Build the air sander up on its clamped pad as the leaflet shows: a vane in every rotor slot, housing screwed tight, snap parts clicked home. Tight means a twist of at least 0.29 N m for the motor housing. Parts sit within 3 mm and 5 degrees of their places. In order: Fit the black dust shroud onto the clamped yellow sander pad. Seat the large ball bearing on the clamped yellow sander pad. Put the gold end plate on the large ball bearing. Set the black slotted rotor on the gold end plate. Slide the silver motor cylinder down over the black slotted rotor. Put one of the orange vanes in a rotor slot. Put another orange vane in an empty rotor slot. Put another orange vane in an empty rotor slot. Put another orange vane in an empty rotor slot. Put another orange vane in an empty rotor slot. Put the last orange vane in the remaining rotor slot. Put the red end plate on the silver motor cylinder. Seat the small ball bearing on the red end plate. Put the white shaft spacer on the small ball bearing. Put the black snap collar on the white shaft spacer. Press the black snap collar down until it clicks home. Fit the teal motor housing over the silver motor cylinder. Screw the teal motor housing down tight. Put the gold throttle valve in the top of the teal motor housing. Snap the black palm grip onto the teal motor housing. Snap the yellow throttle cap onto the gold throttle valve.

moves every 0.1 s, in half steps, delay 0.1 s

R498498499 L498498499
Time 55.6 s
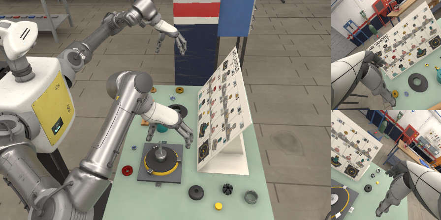C542 R497649386500600500599500487104t509490633i525612635m507613635r489613631e440630315 L500648522500600500401500513103t509510633i525388635m507387635r489387631e423638587

hold
Lr499511501
Lr499545493
Li501500500r500563468
Lr501552444
Lr502523451
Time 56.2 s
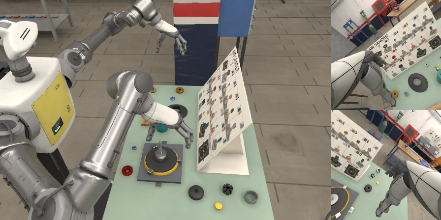C542 R497649386500600500599500487104t509490633i525612635m507613635r489613631e440630315 L500648522500600500401500513103t509510633i525388635m507387635r487434621e423638587

hold
Lr500500492
Lt500498501i500501500
L497510495500502500500t501494501i500504501m500504500
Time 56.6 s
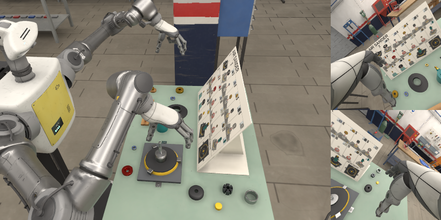C542 R497649386500600500599500487104t509490633i525612635m507613635r489613631e440630315 L500648522500600500401500513103t509510633i526388635m507387635r489457573e423638587

L499528490500504500500t501491501i500507501m500507500
L506552484500510500500t502490500i500510500m500510500
L509572477500516500500i500510500m500510500
L511590470500524500500i500503499m500505500
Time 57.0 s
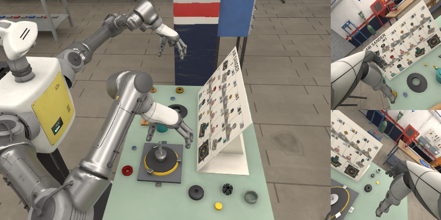C542 R497648386500600500599500487104t509490633i525612635m507613635r489613631e440630315 L500652521500600500401500515094t510504634i526394636m506393635r489457572e423642587

L511598468500528498500t500501499i500503500m500505500
L511604468500532498500t500498500i500503500
L511604468500534498500t500494500i500503500
L513602470500532498500t501477499i499509500m500509499r500499497
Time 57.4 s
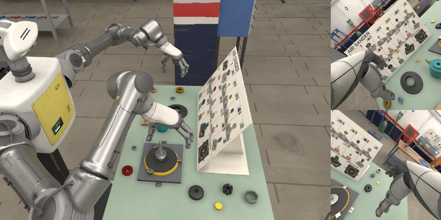C542 R497649386500600500599500487104t509490633i525612635m507613635r489613631e440630315 L504676514500600500407500537079t511498634i526402636m506402635r489457572e424655586

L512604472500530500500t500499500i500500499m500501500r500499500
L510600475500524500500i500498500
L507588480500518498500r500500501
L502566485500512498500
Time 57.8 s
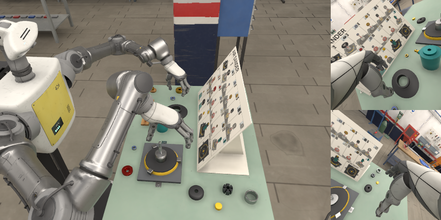C542 R497649386500600500599500487104t509490633i525612635m507613635r489613631e440629315 L507698508499600500417499556069t512491634i525405635m506405635r489456571e425669583

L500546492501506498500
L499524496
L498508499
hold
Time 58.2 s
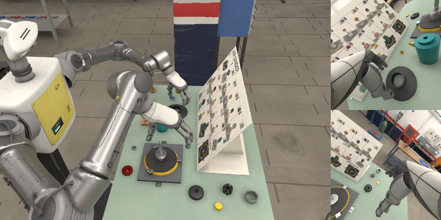C542 R497649386500600500599500487104t509490633i525612635m507613635r489613631e440629315 L508709506500600500421500561074t511494634i525403635m506404635r489456571e424676581

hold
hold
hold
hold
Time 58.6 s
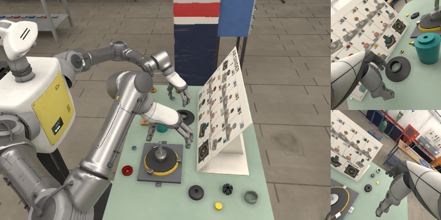C542 R497649386500600500599500487104t509490633i525612635m507613635r489613631e440629315 L508710506500600500421500561074t511495634i525403635m506404635r489456571e424676581

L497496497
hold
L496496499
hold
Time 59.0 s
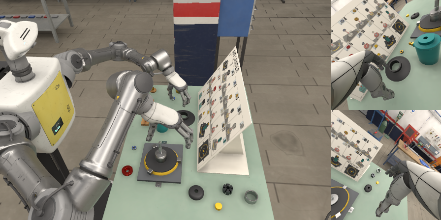C542 R497649386500600500599500487104t509490633i525612635m507613635r489613631e440629315 L508709506500600500421500561074t511495634i525403635m506404635r489456571e424676581

hold
L508498483
L521498468
L530498453
